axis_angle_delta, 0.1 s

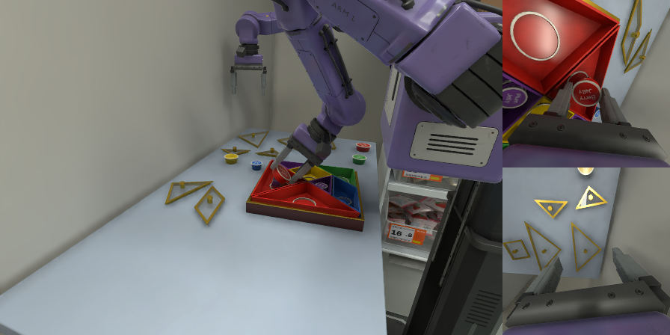R 570 -291 201, 0 0 -100, 96 27 0, 94. L 342 32 58, 58 6 -82, 81 8 58, 51. Base. Camera 192 675 355, 32 -86 -40, -93 -36 1

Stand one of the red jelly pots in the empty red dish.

right position: 0.0 0.0 0.0
left position: 0.0 0.0 -0.1; gripper: 4.8
base: 0.0 0.0 0.0
